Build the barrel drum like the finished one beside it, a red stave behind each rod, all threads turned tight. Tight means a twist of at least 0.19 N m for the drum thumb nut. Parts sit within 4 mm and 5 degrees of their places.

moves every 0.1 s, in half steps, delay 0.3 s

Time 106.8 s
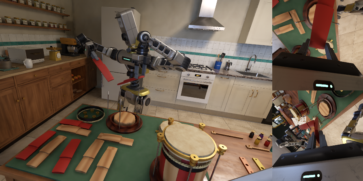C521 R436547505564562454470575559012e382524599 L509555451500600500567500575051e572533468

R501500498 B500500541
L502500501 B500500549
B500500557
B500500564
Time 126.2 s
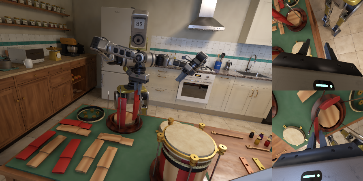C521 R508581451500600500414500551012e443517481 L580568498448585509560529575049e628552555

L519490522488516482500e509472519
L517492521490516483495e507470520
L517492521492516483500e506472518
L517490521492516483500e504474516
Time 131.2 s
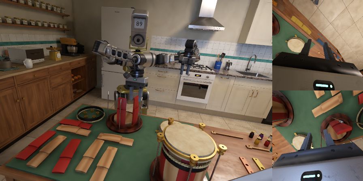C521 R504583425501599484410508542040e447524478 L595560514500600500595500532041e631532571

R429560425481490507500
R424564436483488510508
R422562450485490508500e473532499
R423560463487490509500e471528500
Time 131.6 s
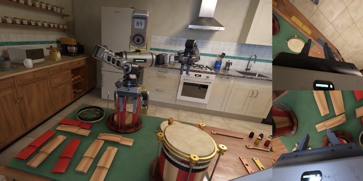C521 R494592408500596474407510535060e446530476 L595560514500600500595500532041e631532571

R419556472487492511500e464524505
R414558481487492511500e457524507
R418556490489492511500e451528512
R423554500491492510500e448530515
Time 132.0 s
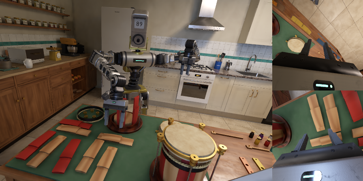C521 R476607396496592462403506525068e439539475 L595560514500600500595500532041e631532571

R448552502494494507500
R477554502
R496540501
hold
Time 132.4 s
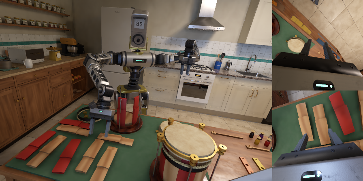C521 R459618393492589455402501520068e430545477 L595560514500600500595500532041e631532571

hold
hold
hold
hold
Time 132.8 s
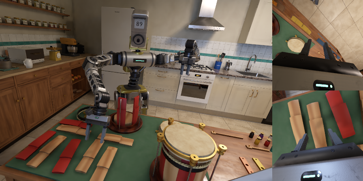C521 R457625394491588454402500519068e431548477 L595560514500600500595500532041e631532571

R502518501
R502536499
R501544498
R498540499
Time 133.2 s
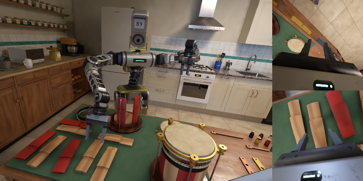C521 R458625394491588454402500519068e431548477 L595560514500600500595500532041e631532571

R499538502
R502536501
R500522500
hold
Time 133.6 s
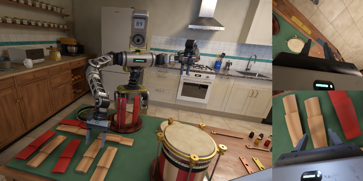C521 R458634394491589454402500519068e434554477 L595560514500600500595500532041e631532571

R498500499
hold
hold
R502500501500500500460
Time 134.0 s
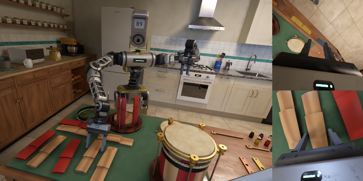C521 R458638394491588454402500519068e435556477 L595560514500600500595500532041e631532571

R502500501500500500460
R500500500500500500460
R500500500500500500490
R500496500500500500490 L498498499498500501500
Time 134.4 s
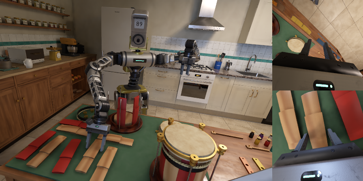C521 R458638394491588454402500519054e435556477 L595560514500600500595500532041e631532571

R500478500500500500490 L483492493496496507500
R500456500e487468501 L468486489494492515500
R500444500500496500500e483462502 L462484488493490517500
R501440504502492501500e478462504 L464486488493490517500
R503432511506480500500e471462509 L466486489493492517500
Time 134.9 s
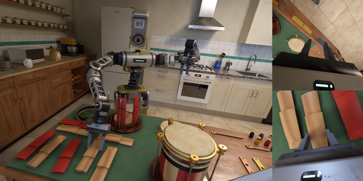C521 R458635394491588454402500519054e434553477 L593559514496600498594504534041e631532570

R507422519511468499500 L466484489494492515500
R513414528513456497500 L466484489494490515500
R517410536516450496500 L466484489493492517500
R522408541516448496500 L468486487495492517500
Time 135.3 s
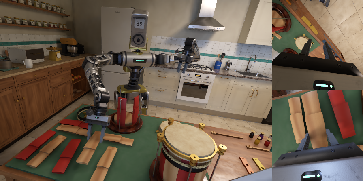C521 R458621395496590456400500509054e427544479 L585556511485599493590517540041e630531569

R529412545514446495500 L468486489495492517500
R533420548512446493500e481472516 L466484489496492515500e500492500
R533428548513450491500 L466484489496492515500
R530442543510458492500 L468484487495492517500
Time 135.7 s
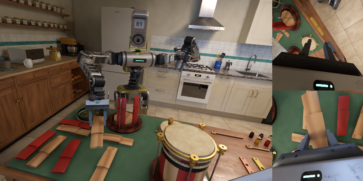C521 R462602403512594468404503473054e419538483 L578553508474596487585529544041e630531568

R526456536508466494500 L468484487495492517500
R521466529505472495500 L468484489495492517500
R519470528504476493500 L466484489496492515500
R526464536505470491500 L466484489497492518500
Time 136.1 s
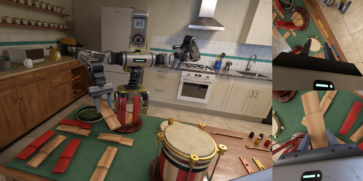C521 R468588413526595482419511442054e417534485 L571549505463591482578541548041e630530568

R533454546507462489500 L466484489497492518500
R543448557508454486500 L468484489497492518500
R547446564509450482500e501490502 L468482489497494518500
R549448571510448480500e504492499 L468482489497494518500
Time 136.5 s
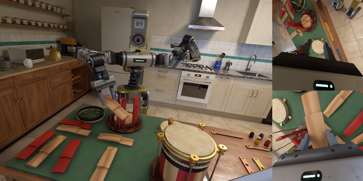C521 R473581420534594492434517427054e416533485 L563546503454586477569551551041e629530566

R551450574508448477500e505496497 L468482489497494518500
R552454576509450475500e502504499 L468484489497494518500
R551458578510452472500e503508497 L468484489498494516500
R553462581508454469500e503510495 L466484489498492516500
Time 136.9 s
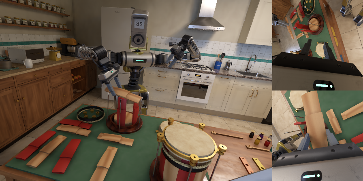C521 R483569435545588513468529410054e416532485 L557542500444578473559561553041e629531565

R553462581509456467500e506510493 L466482489499494518500
R552464582509456465500e506514493 L468482489499494518500
R552468584510458463500e506518493 L470482488499494518500
R550472584512464462500e501522496 L468482487497494518500
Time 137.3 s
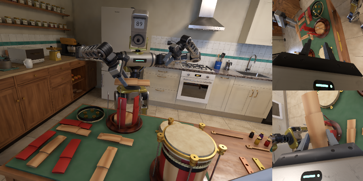C521 R494561452554576536508537408054e417534485 L549538498437571468549568555041e629531563

R547474581512468462500e504530493 L468482489499494520500
R538478566509474465500e504540493 L466480489499494520500
R528486551507482473500e506544491 L466482489499496518500
R515492529506490485500 L477488492499498512500
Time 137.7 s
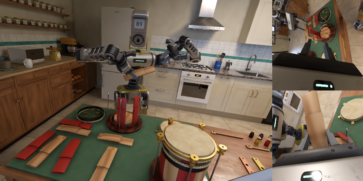C521 R504554470558557558544538419054e418538483 L543535495429561465536575556041e628531561

hold
hold
hold
hold
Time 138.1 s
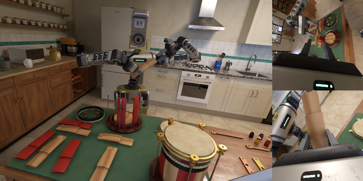C521 R509551479559544568559533427054e419544482 L537532493424553463526578556041e628531559

L485510494
L468520487
L463524484
L467524485
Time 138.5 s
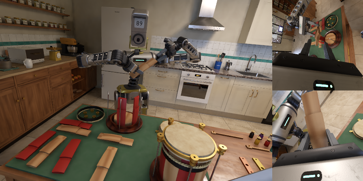C521 R509551479559545568559533427054e419544482 L536532493424552462526579556041e627531558

L476518489
L484510491
L493506496
L498502499502498501500e497492503
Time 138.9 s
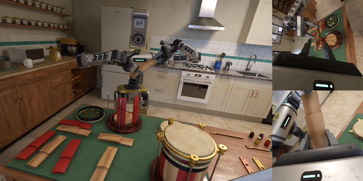C521 R509551479559545568559533427054e419544482 L529537489424553463526578556041e625531553

L500500500
L500498500500500500460
L500498500
hold
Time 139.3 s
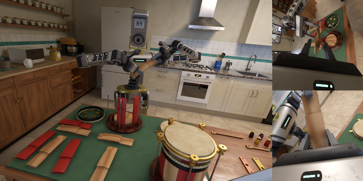C521 R509551479559545567559533427054e419545482 L528538489424553462526578557041e624530553

hold
hold
hold
R500502500500500500521
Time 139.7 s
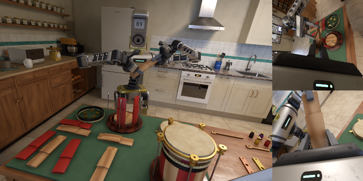C521 R509551479559544568559533427054e419545482 L528538489424553462526578557012e624530552

hold
R500500500
hold
R495496495 L502500501
R487492486 L503502503
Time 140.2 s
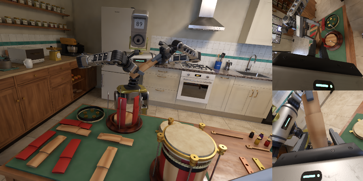C521 R509551479559544568559533427075e419545482 L528538489424553463527578557012e624530552

R481486478e500504500 L505504505
R476480473 L506504508
R471482467499500502500 L514510504506496500500
R466484464498502506500 L523518490521486499500
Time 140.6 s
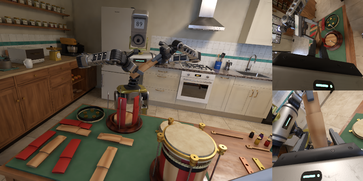C521 R507550477559544567559533426075e419545482 L529538489424553463526578557012e625530553

R465492462499508510500 L531526475533478499500
R465504462499512518500 L535534468542472497500
R458520456499520529500 L535538464545468495500
R447534442498528539500 L531540463545466495500
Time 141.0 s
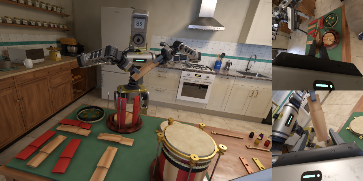C521 R500546469559547566556535425075e420543482 L534542488427558464521569569012e625530554

R434546428496538545500 L527542462543464495500e481478478
R426554420496544546500 L522542463541462494500
R421560417496548546500e487482511 L518542463539460494500
R421564417494550544500 L514544464537458493500
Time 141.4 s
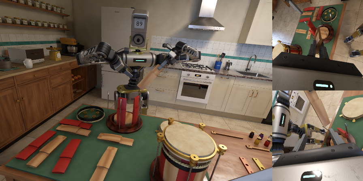C521 R489553457557563553529545415075e418540483 L541551480438572469503542591012e622527549

R423566417491552541497 L510544463537456493500
R423568417490554539500 L505542466535456493500
R422572419489554534500 L501540467533454492500e460476464
R424574422488556530500 L496540470531454492500
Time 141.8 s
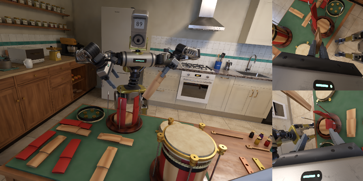C521 R473566439548582530482543411072e415538485 L544560472450583474475515596012e616524543

R426576422486558527500 L491540473529452491500
R427578424486558523500e490512508 L486538475528452489500
R429580425482558520497 L481534478528450489500
R430582427479560517500 L476532481525450490500
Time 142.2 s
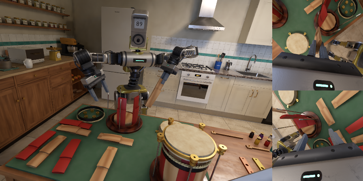C521 R457582421535594505439526425072e413540486 L543569466463591480444496583012e607520534

R432586430477562515500 L471530486523450490500
R436586431474562512500 L466528489522448489500e432484469
R442580437473558507500 L460522493518448486500
R450570447474550503500 L454516500516448486500
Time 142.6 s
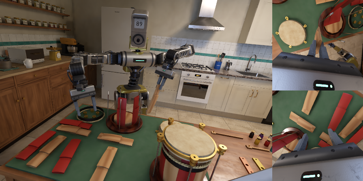C521 R442599405519596479410508457069e412545486 L539576461477596487417487555012e595517526

R463558459479540503500 L450512507516448486500
R477546471484528500500 L447508513514448485500
R488544484488518499500e508512494 L448502515512452487500
R493552494 L452498516509458490500
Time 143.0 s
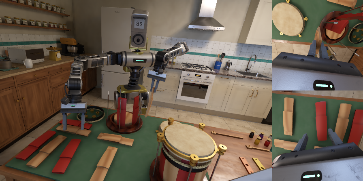C521 R431614394503591458400500492069e413551486 L529580461490599494402492518012e579514520

R499546498 L465496513504472493500
R502524499500500500500 L484498506501488496500
hold
R502498501 L502500501
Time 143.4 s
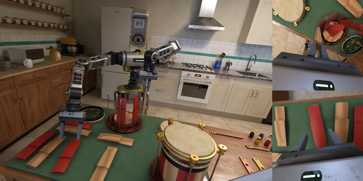C521 R429624391500589453400500500069e416555485 L519580464500600500401500488012e567513518

hold
hold
hold
R500518500 L480506499e478504498
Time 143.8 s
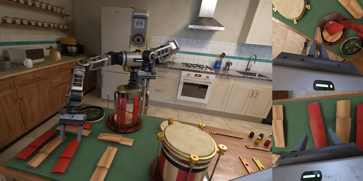C521 R429625391500588453400500500069e416555484 L519580464500600500401500487012e566513518

R500536500 L461514498e461512492
R500544500 L457520497e461516490
R501540498 L468520496e475522487
R502540501 L482522497e489526487
R502536501 L490524497502502501500e496524491
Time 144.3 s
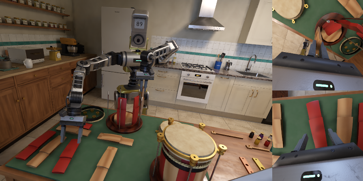C521 R429630391500589453400500500069e418558484 L514582464500600500401500487012e560515517

R498522499 L497526497e498520491
R500508500 L499526498500504500500
L498526499
L501526498
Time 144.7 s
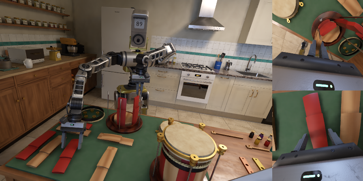C521 R429638391500589453400500500069e421562483 L510587463500600501401500488012e559520514

L501516498500502500500
L500506500
hold
hold
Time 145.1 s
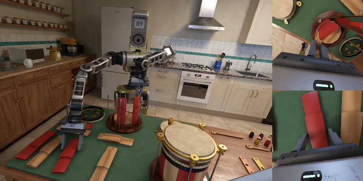C521 R429638391500588453400500500069e421562483 L510593462500600500401500490012e559523513

R500500500500500500460 L500502500500500500511
R500500500500500500460
R500500500500500500460
L500500500
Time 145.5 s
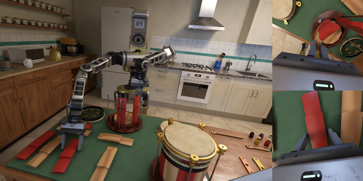C521 R429638391500588453400500500069e421562483 L510593463500600500400500490024e559523513

hold
R500500500500500500460
R500498500500500500490 L500494500
R500480500500500500490 L500470500
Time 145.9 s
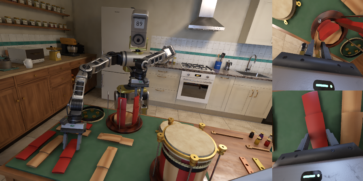C521 R430638391500588453400500500054e421562483 L510593463500600500400500490023e559523513

R500460500500500500490 L500442500
R502448501 L500436500501500504500
R503448503500498500500 L502446501500502508500e512476509
R511444511500490500500 L504460501500502515500e527480509
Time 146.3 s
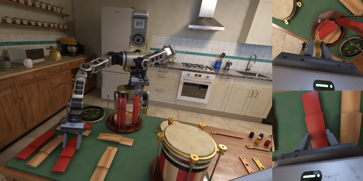C521 R430634391500588453400500500054e419560483 L510587462500600500400500490023e559520514

R521438522502482499500 L505470503501502521500
R531430531502476499500 L507476504501504525500
R538426535502474499500 L510478503501504525500
R541428540502472499500 L512480503500504523500
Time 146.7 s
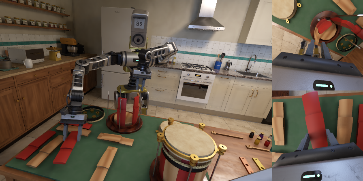C521 R432622394503589454400500493054e413553486 L511577463490599500401490491023e565516516

R544430545501470498500 L514484504500504523503
R547432548501468498500 L515484504500504523500
R549434548501468498500e477476525 L517484505500502523503
R551440551501468498500e480478521 L519486505500502523500
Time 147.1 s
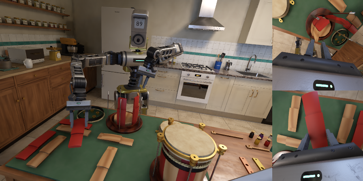C521 R440607402513589457404501473054e405548492 L513573463473596501404473495026e576517517

R554444554499470496500e479484523 L521488506500504525500
R555446556499470496500 L523488506500504525500
R557448557499468496500 L526490505500504523504
R559452559497468495500 L526490505498502522500
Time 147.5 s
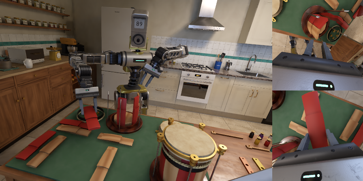C521 R451594414524589461412502452054e400544497 L517570465456590501410456497029e587521520

R561456560497468495500 L526492505498502522500e545520518
R561460560495468495500 L527492507500504523500e542522520
R562464560495468495500 L529490508500504523504
R562468560496468493500 L529490506498502524500
